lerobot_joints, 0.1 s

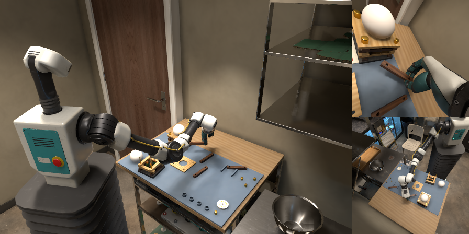R joints 31 39 64 49 -66 -27, 544 -520 82, 1 0 -100, 99 16 1, 12, tips 15 33 124, 24 60 125, 6 60 126, -10 40 59, -21 40 54. Torso joints 443. Base. Camera -763 -637 983, 85 19 -48, 19 -98 -5
{"j1.pos": 30.8, "j2.pos": 38.9, "j3.pos": 64.4, "j4.pos": 49.4, "j5.pos": -66.1, "j6.pos": -27.5, "grip.pos": 12, "thumb_x.pos": 15.4, "thumb_y.pos": 33.1, "thumb_z.pos": 124.4, "index_x.pos": 24.0, "index_y.pos": 59.6, "index_z.pos": 125.4, "middle_x.pos": 6.2, "middle_y.pos": 59.8, "middle_z.pos": 125.7, "ring_x.pos": -9.6, "ring_y.pos": 40.1, "ring_z.pos": 59.3, "little_x.pos": -20.9, "little_y.pos": 39.5, "little_z.pos": 53.9, "t1.pos": 442.6, "forward.pos": 0.0, "left.pos": 0.0, "turn_left.pos": 0.0}

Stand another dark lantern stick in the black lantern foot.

{"j1.pos": 30.2, "j2.pos": 42.3, "j3.pos": 75.4, "j4.pos": 50.1, "j5.pos": -73.6, "j6.pos": -19.4, "grip.pos": 0, "thumb_x.pos": 16.3, "thumb_y.pos": 43.5, "thumb_z.pos": 121.3, "index_x.pos": 22.9, "index_y.pos": 53.8, "index_z.pos": 123.6, "middle_x.pos": 5.9, "middle_y.pos": 54.2, "middle_z.pos": 123.6, "ring_x.pos": -9.7, "ring_y.pos": 41.1, "ring_z.pos": 57.3, "little_x.pos": -20.9, "little_y.pos": 40.6, "little_z.pos": 51.9, "t1.pos": 442.6, "forward.pos": 0.0, "left.pos": 0.2, "turn_left.pos": 0.0}
